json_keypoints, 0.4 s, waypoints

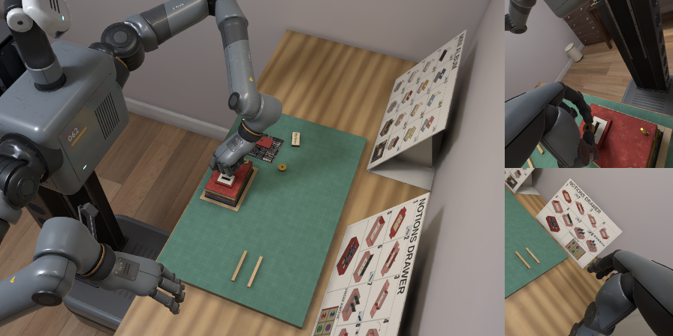R 439 -302 305, -1 1 -100, 97 25 0, 96, tips 17 -13 122, 29 106 123, 6 107 125, -18 107 121. L 404 146 104, 1 0 -100, 56 83 1, 4, tips 17 -31 107, 25 -58 109, 6 -45 63, -13 -42 57. Base. Camera 760 -568 1205, -22 55 -81, 93 38 0
{"right": {"points": [440.2, -302.4, 424.7, 383.3, -316.4, 305.0, 495.5, -287.0, 304.4], "thumb": [16.9, -12.7, 121.9], "index": [29.1, 106.0, 123.5], "middle": [5.6, 107.0, 124.6], "ring": [-18.0, 106.8, 121.1]}, "left": {"points": [402.7, 146.1, 224.4, 410.9, 156.2, 104.6, 397.5, 136.6, 104.3], "thumb": [16.7, -31.1, 107.2], "index": [24.9, -57.8, 108.9], "middle": [5.6, -44.8, 63.2], "ring": [-13.5, -41.9, 56.9]}, "base": [0.0, 0.0, 0.000]}

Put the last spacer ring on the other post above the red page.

{"right": {"points": [440.1, -302.4, 424.7, 383.3, -316.6, 305.0, 495.5, -287.1, 304.4], "thumb": [16.8, -12.7, 121.9]}, "left": {"points": [371.4, 196.6, 217.5, 377.6, 204.5, 97.5, 364.8, 188.5, 97.5], "thumb": [17.9, -35.7, 105.9], "index": [24.0, -53.1, 106.4], "middle": [5.6, -44.9, 63.1], "ring": [-13.2, -41.2, 57.6]}}
